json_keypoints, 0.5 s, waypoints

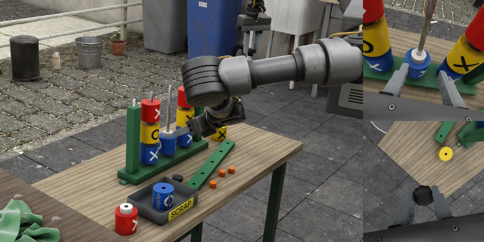R 444 -231 329, 0 0 -100, 75 66 0, 29. L 552 120 127, 78 -26 -57, -31 -95 0, 52. Base. Camera 56 1536 783, 31 -87 -38, -93 -36 6
{"right": {"points": [444.0, -231.3, 449.0, 425.7, -247.8, 329.0, 462.6, -215.1, 329.0]}, "left": {"points": [458.4, 151.4, 195.6, 540.6, 86.2, 127.2, 563.2, 154.6, 127.0]}, "base": [0.0, 0.0, 0.000]}

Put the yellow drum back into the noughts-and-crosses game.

{"right": {"points": [444.6, -232.6, 448.4, 430.4, -245.3, 328.4, 459.0, -219.9, 328.4]}, "left": {"points": [407.2, -9.1, 164.1, 452.6, -107.9, 95.3, 512.4, -36.6, 95.3]}, "base": [-0.1, 0.0, 0.000]}
